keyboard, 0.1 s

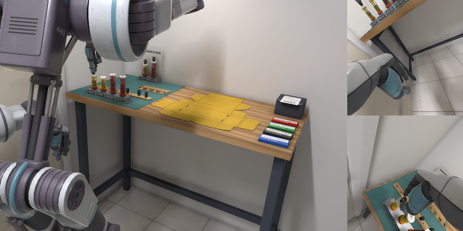R -375 352 1482, 2 100 0, 2 0 100, 10, tips 21 37 153, 24 80 154, 9 54 92. L -442 645 1131, 0 100 0, -19 0 -98, 20, tips 22 -38 153, 30 -78 154, 6 -78 154. Base. Camera 1333, 2 36 93, 100 -6 0

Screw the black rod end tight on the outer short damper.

R> d1 q9 x1
